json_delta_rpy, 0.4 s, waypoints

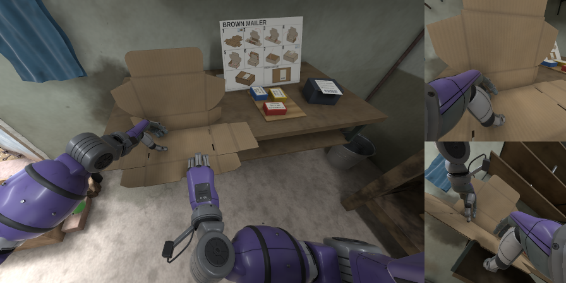R 430 -17 838, 71 -4 -70, 70 -4 71, 62, tips 15 8 124, 21 85 125, 4 86 125, -12 86 122. L 579 76 846, 17 -58 -80, -98 0 -21, 51, tips 15 -15 124, 22 -78 125, -3 -82 129, -14 -79 122. Base. Camera 182 -15 1245, 66 -13 -74, -19 -98 0

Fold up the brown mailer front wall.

{"right": {"position": {"x": 31.0, "y": 0.0, "z": -8.1}, "rotation": {"roll": -0.7, "pitch": -12.9, "yaw": -0.1}, "grip": 0.67, "thumb": {"thumb_x": 0.0, "thumb_y": -2.0, "thumb_z": 0.0}, "index": {"index_x": 0.0, "index_y": 2.0, "index_z": 0.0}, "middle": {"middle_x": 0.0, "middle_y": 2.0, "middle_z": 0.0}, "ring": {"ring_x": 0.0, "ring_y": 2.0, "ring_z": 0.0}}, "left": {"position": {"x": -0.5, "y": 0.7, "z": -16.6}, "rotation": {"roll": 0.0, "pitch": 0.0, "yaw": 0.5}, "thumb": {"thumb_x": -0.7, "thumb_y": -1.0, "thumb_z": 0.8}, "index": {"index_x": 0.6, "index_y": -0.6, "index_z": 0.7}, "middle": {"middle_x": -1.3, "middle_y": -0.4, "middle_z": -0.4}, "ring": {"ring_x": 2.3, "ring_y": 0.2, "ring_z": -0.1}}}
